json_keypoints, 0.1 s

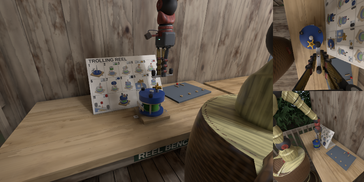R 444 -43 207, 1 -1 -100, 96 -29 1, 15. Camera 9 408 361, 77 -52 -38, -56 -83 -1
{"arm": {"points": [443.2, -41.6, 327.1, 427.4, -37.4, 206.9, 461.3, -47.7, 207.3]}}

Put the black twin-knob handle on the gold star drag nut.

{"arm": {"points": [429.9, -5.2, 325.9, 417.3, -1.6, 205.9, 442.9, -8.7, 205.9]}}
